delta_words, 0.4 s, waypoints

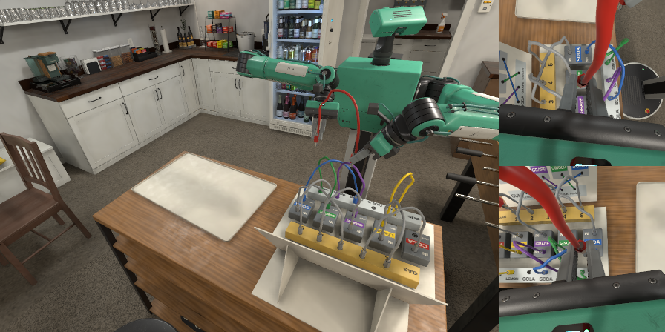R 216 439 792, -23 79 -57, -93 0 38, 14. L 301 436 642, -47 79 39, 66 2 76, 14. Base. Camera 775, -3 57 82, 100 5 0

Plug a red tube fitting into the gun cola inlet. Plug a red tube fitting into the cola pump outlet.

R near 1 tipaway 0 close 14 L near 1 close 14 B473606506
